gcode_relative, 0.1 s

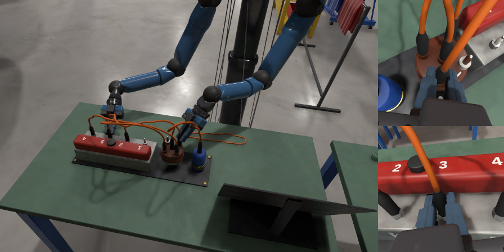R 568 -563 114, 90 15 -41, 17 -99 1, 17. L 563 -235 146, 55 -46 -70, -64 -77 0, 16. Base. Camera 1288 -94 930, -71 -11 -70, -18 98 3

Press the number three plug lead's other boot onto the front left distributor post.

T1 G91 G1 X-0.2 Y-0.1 Z2.6 A0.0 B0.0 C0.0 S0.0
T2 G91 G1 X-0.2 Y0.0 Z2.8 A0.0 B0.0 C0.0 S0.0
